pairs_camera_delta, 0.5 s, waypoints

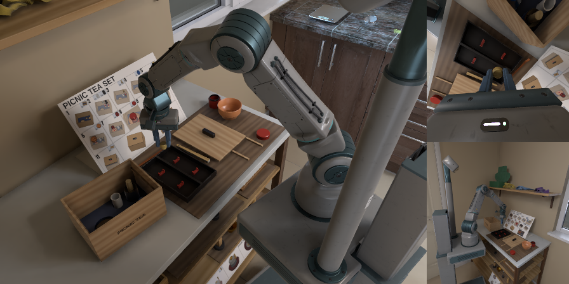R -161 2 1082, 1 73 68, -100 -1 3, 23. Base. Camera 892, -3 -73 -68

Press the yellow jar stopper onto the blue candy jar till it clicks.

position x=-51 y=+86 z=-112 rotation rx=-0.3 ry=-0.1 rz=-0.5 grip=-23 | base forward=+0 left=+0 turn_left=+0.0
